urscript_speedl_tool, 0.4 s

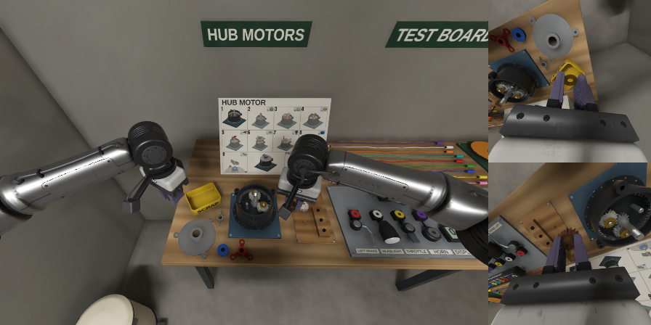R 136 457 293, 0 100 0, -94 0 34, 17. L -190 427 297, 0 100 0, -86 0 51, 19. Base. Head 0 46. Camera 612, 0 72 70, 100 0 0

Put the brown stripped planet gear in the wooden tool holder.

speedl(in_tool([-0.009, -0.116, 0.152, 0.00, 0.00, -0.62]), a=5) # right
rq_move(255) # right
speedl(in_tool([0.000, 0.000, 0.000, 0.00, 0.00, 0.00]), a=5) # left
rq_move(255) # left
set_base([0.000, 0.000, 0.000])
set_head([0.00, 0.00])
